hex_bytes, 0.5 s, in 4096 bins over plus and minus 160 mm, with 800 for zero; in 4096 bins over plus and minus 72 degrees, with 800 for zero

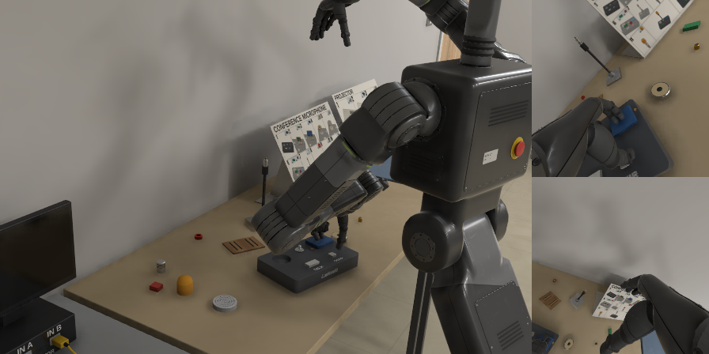R 176 226 1627, 0 100 0, -65 0 76, 96, tips 15 -12 123, 21 106 124, 4 106 125, -13 107 122, -28 104 102. L 202 733 1491, -1 100 0, 67 1 -74, 54, tips 15 -12 124, 24 -81 125, 6 -81 125, -10 -40 63, -22 -40 57. Base. Camera 799, 2 35 94, 100 -5 0

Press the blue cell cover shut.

8047F47FC80080080000080080080080080080080080080080080080080080080080280A80A8008008006EC80080080080080080080080080080080081780A800814800800800
